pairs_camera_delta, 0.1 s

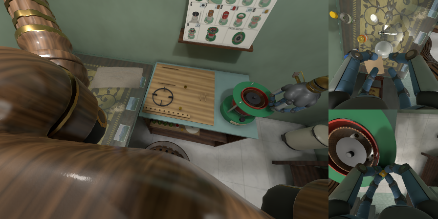R 641 -18 635, 0 42 91, 58 74 -34, 18, tips 0 -19 178, 20 -1 178, 2 18 178, -18 1 178. L -694 -7 386, -1 42 91, 69 -66 31, 50, tips 0 35 179, 35 0 178, 0 -34 179, -35 0 179. Base. Camera 1558, 0 -42 -91

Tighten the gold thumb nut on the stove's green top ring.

R: position x=+0 y=-1 z=-2 rotation rx=-0.1 ry=+2.6 rz=+5.6 grip=-15 thumb thumb_x=+1 thumb_y=+23 thumb_z=-14 index index_x=-32 index_y=+7 index_z=-22 middle middle_x=-10 middle_y=-32 middle_z=-22 ring ring_x=+32 ring_y=-11 ring_z=-23 | L: position x=+0 y=+0 z=+0 rotation rx=+0.0 ry=+0.1 rz=+0.0 grip=+1 thumb thumb_x=+0 thumb_y=+0 thumb_z=+0 index index_x=+0 index_y=+0 index_z=+0 middle middle_x=+0 middle_y=+0 middle_z=+0 ring ring_x=+1 ring_y=+0 ring_z=+0 | base forward=+0 left=+0 turn_left=+0.0
